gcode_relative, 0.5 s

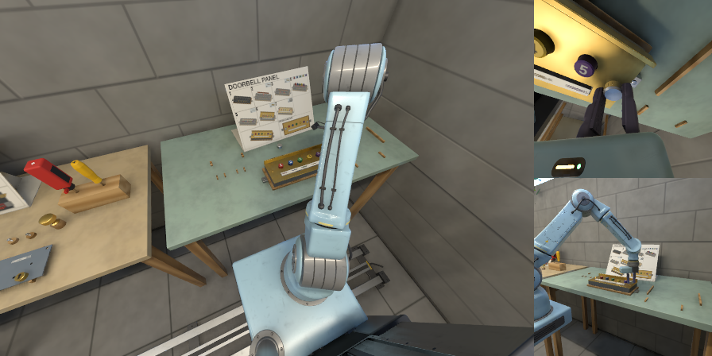R 448 -322 64, 1 -1 -100, 68 -73 1, 24. Base. Camera 9 156 616, 57 -23 -79, -38 -93 0

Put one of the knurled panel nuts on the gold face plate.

G91 G1 X-11.7 Y-2.2 Z-0.1 A0.8 B0.2 C-58.9 S14.0
